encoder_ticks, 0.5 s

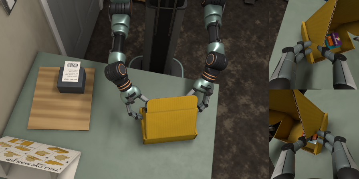R joints -3 -4 92 34 -60 56, 515 -92 112, 49 53 -69, 47 -83 -29, 15, tips 0 -17 145, 12 15 146, -12 15 146. L joints -17 -7 104 20 -48 76, 473 130 110, 65 -31 -69, -13 -94 30, 15, tips 0 17 146, 12 -15 146, -12 -13 146. Torso joints 881. Base. Camera 971 -113 1278, -44 -2 -90, -6 100 1
2014,2005,3097,2433,1367,2688,15,0,-17,145,12,15,146,-12,15,146,1855,1965,3236,2272,1503,2915,15,0,17,146,12,-15,146,-12,-13,146,881,0,0,2048

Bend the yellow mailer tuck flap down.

1977,2035,3178,2452,1313,2720,21,0,-20,146,12,19,147,-12,20,147,1807,1986,3322,2292,1452,2921,22,0,23,146,12,-21,147,-12,-21,147,881,0,0,2048
